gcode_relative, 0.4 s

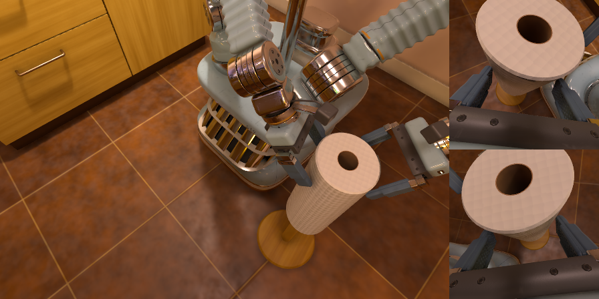R 297 328 550, -22 59 -77, 94 33 -1, 94. L 237 411 549, 53 -44 -73, -61 -79 3, 94. Camera 601 405 1018, -35 -39 -85, -74 67 0

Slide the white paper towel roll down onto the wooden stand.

T1 G91 G1 X0.4 Y-0.4 Z-70.3
T2 G91 G1 X-0.6 Y0.0 Z-70.2
